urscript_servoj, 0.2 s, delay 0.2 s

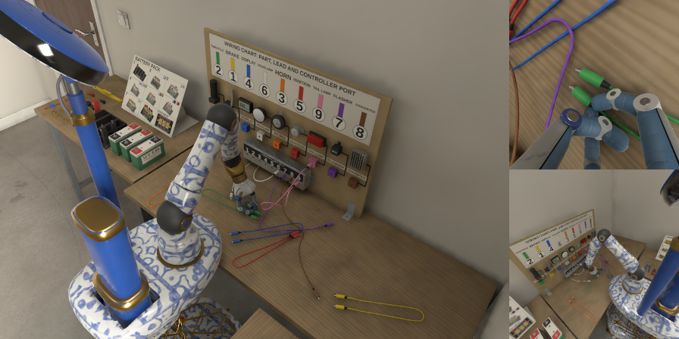R joints -4 42 16 120 -59 47 -23, 436 -1 7, 2 -48 -88, -3 87 -48, 14, tips 0 28 102, 9 1 134, -8 1 134. Torso joints 525. Base. Camera -415 -755 1236, 56 50 -66, 67 -74 1
servoj([-0.0692, 0.7253, 0.2856, 2.0909, -1.0323, 0.8146, -0.4019])
rq_move(229)
set_thumb([0.000, 0.028, 0.102])
set_index([0.009, 0.001, 0.134])
set_middle([-0.008, 0.001, 0.134])
set_torso([0.525])
set_base([0.000, 0.000, 0.0000])

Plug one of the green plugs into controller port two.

servoj([-0.1087, 0.7359, 0.3082, 2.0642, -0.9983, 0.8489, -0.3866])
rq_move(255)
set_index([-0.004, 0.000, 0.126])
set_middle([0.004, -0.001, 0.126])
